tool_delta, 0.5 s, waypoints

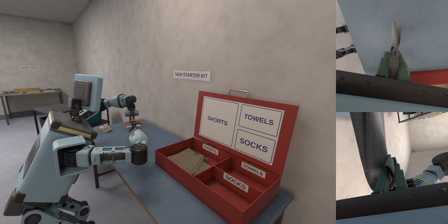R -297 473 1343, -32 1 95, -95 0 -32, 13. L -303 476 1374, 1 100 0, 95 -1 31, 13. Base. Camera 1561, 0 26 97, 100 -1 0

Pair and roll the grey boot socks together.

R500501500499500500507 L499500500500500500494 B500500500
